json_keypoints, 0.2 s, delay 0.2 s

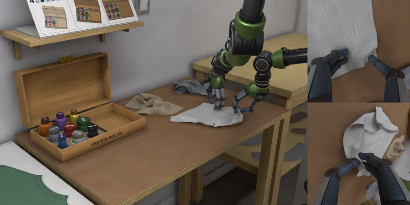R 353 -83 855, 47 40 -79, 51 61 61, 0, tips 0 -5 142, 12 6 144, -12 6 144. L 486 -89 837, -2 1 -100, 94 -34 -2, 47, tips 0 31 145, 12 -33 146, -12 -33 147. Base. Camera -589 1169 1527, 71 -59 -39, -64 -77 1
{"right": {"points": [296.5, -131.0, 949.6, 347.8, -89.5, 848.9, 357.9, -77.3, 861.1], "thumb": [0.0, -5.0, 141.6], "index": [11.5, 6.4, 144.1], "middle": [-11.5, 5.7, 144.0]}, "left": {"points": [487.5, -89.3, 956.6, 517.1, -100.0, 836.0, 454.0, -77.4, 837.2], "thumb": [0.0, 31.4, 144.9], "index": [11.5, -32.7, 146.5], "middle": [-11.5, -32.8, 146.5]}, "base": [0.0, 0.0, 0.000]}

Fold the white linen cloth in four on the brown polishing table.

{"right": {"points": [296.8, -131.0, 949.6, 348.1, -89.5, 848.9, 358.2, -77.3, 861.0], "thumb": [0.0, 14.8, 129.6], "index": [11.5, -10.5, 135.2], "middle": [-11.5, -11.0, 135.2]}, "left": {"points": [487.5, -88.4, 953.3, 504.5, -94.5, 832.9, 465.4, -80.5, 833.8], "thumb": [0.0, 14.5, 140.9], "index": [11.5, -18.8, 144.4], "middle": [-11.5, -18.8, 144.4]}, "base": [0.0, 0.2, 0.000]}
